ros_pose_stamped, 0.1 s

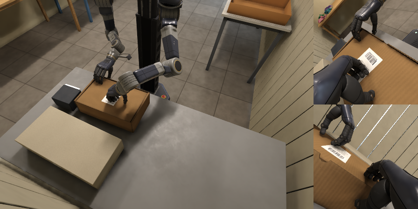R 437 -37 869, 60 2 -80, 80 2 60, 61, tips 15 9 125, 21 84 125, 4 85 125, -12 85 121, -28 87 109. L 535 137 899, 1 8 -100, 20 98 8, 40, tips 15 -19 124, 21 -74 125, 4 -74 125, -12 -75 122, -27 -77 109. Base. Camera 986 517 1642, -55 -21 -81, -40 92 4
right_pose: {position: {x: 0.4373, y: -0.0373, z: 0.8691}, orientation: {x: 0.662, y: 0.679, z: 0.227, w: 0.221}}
right_gripper: {position: 0.0606}
right_thumb: {thumb_x: 0.0152, thumb_y: 0.0089, thumb_z: 0.1246}
right_index: {index_x: 0.0206, index_y: 0.0844, index_z: 0.1254}
right_middle: {middle_x: 0.0041, middle_y: 0.0846, middle_z: 0.1253}
right_ring: {ring_x: -0.0121, ring_y: 0.0850, ring_z: 0.1215}
right_little: {little_x: -0.0277, little_y: 0.0870, little_z: 0.1092}
left_pose: {position: {x: 0.5348, y: 0.1371, z: 0.8994}, orientation: {x: -0.098, y: -0.994, z: -0.042, w: 0.001}}
left_gripper: {position: 0.0400}
left_thumb: {thumb_x: 0.0150, thumb_y: -0.0190, thumb_z: 0.1241}
left_index: {index_x: 0.0210, index_y: -0.0739, index_z: 0.1249}
left_middle: {middle_x: 0.0044, middle_y: -0.0742, middle_z: 0.1252}
left_ring: {ring_x: -0.0123, ring_y: -0.0753, ring_z: 0.1217}
left_little: {little_x: -0.0275, little_y: -0.0769, little_z: 0.1092}
base: {forward: 0.0000, left: 0.0000, turn_left: 0.000}

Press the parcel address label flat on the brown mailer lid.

right_pose: {position: {x: 0.4372, y: -0.0377, z: 0.8638}, orientation: {x: 0.665, y: 0.680, z: 0.222, w: 0.216}}
right_gripper: {position: 0.0455}
right_thumb: {thumb_x: 0.0152, thumb_y: 0.0088, thumb_z: 0.1244}
right_index: {index_x: 0.0206, index_y: 0.0842, index_z: 0.1254}
right_middle: {middle_x: 0.0037, middle_y: 0.0764, middle_z: 0.1244}
right_ring: {ring_x: -0.0121, ring_y: 0.0852, ring_z: 0.1215}
right_little: {little_x: -0.0276, little_y: 0.0869, little_z: 0.1093}
left_pose: {position: {x: 0.5462, y: 0.1386, z: 0.8957}, orientation: {x: -0.095, y: -0.994, z: -0.046, w: 0.001}}
left_gripper: {position: 0.0421}
left_thumb: {thumb_x: 0.0151, thumb_y: -0.0190, thumb_z: 0.1241}
left_index: {index_x: 0.0209, index_y: -0.0746, index_z: 0.1251}
left_middle: {middle_x: 0.0036, middle_y: -0.0780, middle_z: 0.1271}
left_ring: {ring_x: -0.0123, ring_y: -0.0751, ring_z: 0.1217}
left_little: {little_x: -0.0274, little_y: -0.0768, little_z: 0.1092}
